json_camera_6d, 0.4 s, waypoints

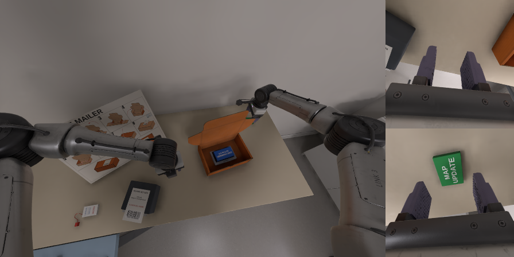R 343 -77 755, 0 50 87, -3 -87 50, 66. L -83 160 521, 0 50 87, 95 -26 15, 40. Base. Head -9 60. Camera 680, 0 -50 -87
{"right": {"position": [0.343, -0.077, 0.755], "rotation": [-1.000, 0.024, -0.019, -0.031, -0.865, 0.500], "gripper": 0.066}, "left": {"position": [-0.083, 0.160, 0.521], "rotation": [-0.303, -0.824, 0.479, 0.953, -0.264, 0.148], "gripper": 0.040}, "base": [0.000, 0.000, 0.000], "head": [-0.158, 1.049]}

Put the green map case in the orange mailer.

{"right": {"position": [0.342, -0.053, 0.799], "rotation": [-0.999, 0.032, -0.023, -0.040, -0.865, 0.500], "gripper": 0.066}, "left": {"position": [-0.083, 0.160, 0.521], "rotation": [-0.303, -0.824, 0.479, 0.953, -0.264, 0.148], "gripper": 0.040}, "base": [0.000, 0.000, 0.000], "head": [-0.158, 1.049]}
